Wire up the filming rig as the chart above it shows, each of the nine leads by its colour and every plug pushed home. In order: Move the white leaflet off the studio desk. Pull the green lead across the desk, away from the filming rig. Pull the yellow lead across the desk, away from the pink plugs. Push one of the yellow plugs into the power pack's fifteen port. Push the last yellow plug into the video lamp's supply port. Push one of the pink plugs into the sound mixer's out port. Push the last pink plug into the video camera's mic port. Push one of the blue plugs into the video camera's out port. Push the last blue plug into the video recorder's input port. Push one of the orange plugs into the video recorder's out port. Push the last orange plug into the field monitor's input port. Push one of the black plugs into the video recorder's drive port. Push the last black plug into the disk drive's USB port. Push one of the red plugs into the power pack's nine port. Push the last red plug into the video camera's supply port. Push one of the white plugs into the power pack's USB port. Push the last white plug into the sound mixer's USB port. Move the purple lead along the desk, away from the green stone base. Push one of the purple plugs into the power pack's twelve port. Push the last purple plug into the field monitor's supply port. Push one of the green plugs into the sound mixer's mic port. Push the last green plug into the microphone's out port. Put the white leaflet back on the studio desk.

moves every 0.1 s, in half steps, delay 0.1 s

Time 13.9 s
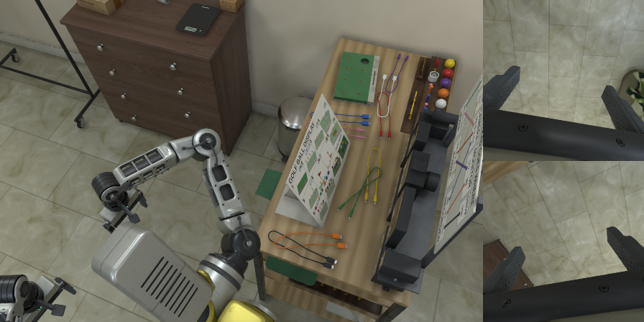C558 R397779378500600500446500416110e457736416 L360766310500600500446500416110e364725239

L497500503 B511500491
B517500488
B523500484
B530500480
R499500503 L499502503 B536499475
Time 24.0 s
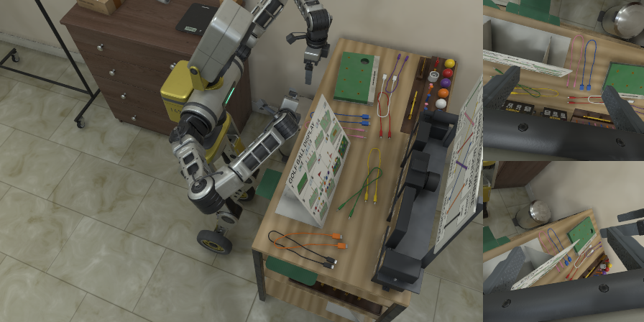C558 R520759469510552585537419546110e459744379 L546766509500600500538500593110e529725578

R538388493575536500500e462528481
R549392466572544504500e460528481
R558404440570550509500e457526483
R562424417566554515500e457528485
R564452397560558521500e458532487
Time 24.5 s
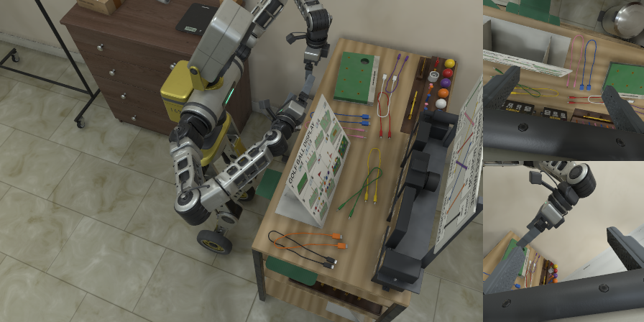C558 R532731461546492588543415470110e449751374 L546766509500600500538500593110e529725578

R560480381554560528500e455526490
R551510374546558535500
R539538377540556540500
R527562384535552544500e459526495
R514582393530546548500e462528496
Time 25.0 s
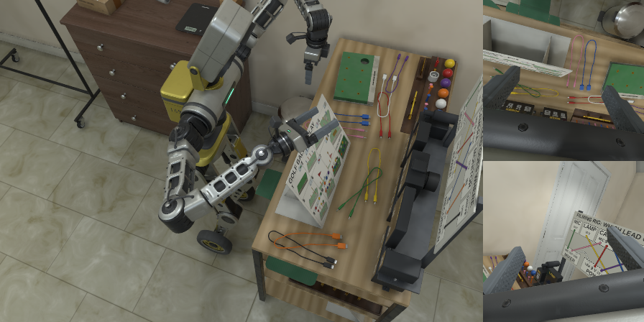C558 R546732428589483542531453417110e437757372 L546766510500600500538500593110e529725578

R498598408527540552500e463520500
R483602425523534551500e461516500
R470602441518526551500e469514504
R461598457515520550500
R458590471513516544500
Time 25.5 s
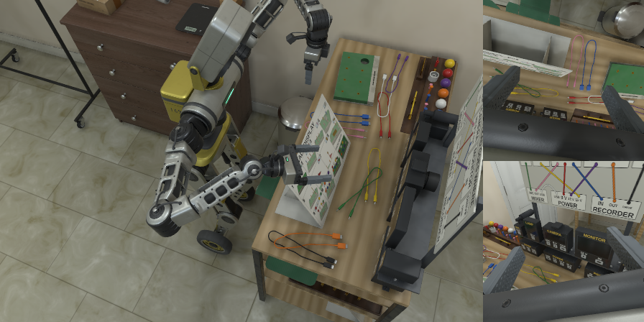C558 R542759407597523512516485402110e426763372 L546766510500600500538500593110e529725578

R457580483512512541500
R457568489510508535500
R461554494507506529500
R469540497505504524500
R480526497504502516500
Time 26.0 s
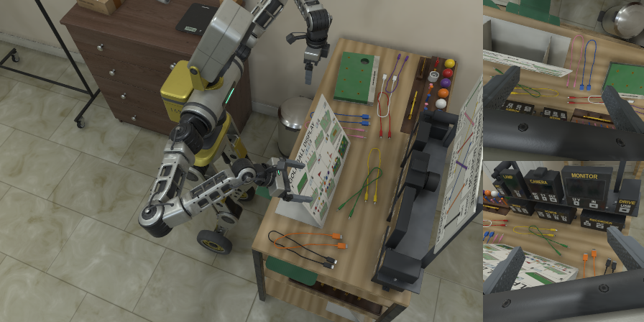C558 R531778403585553507509498400110e420766373 L546766509500600500538500593110e529725578

R489514500501500508500
hold
R500500500
hold
hold
R501502508510512504460
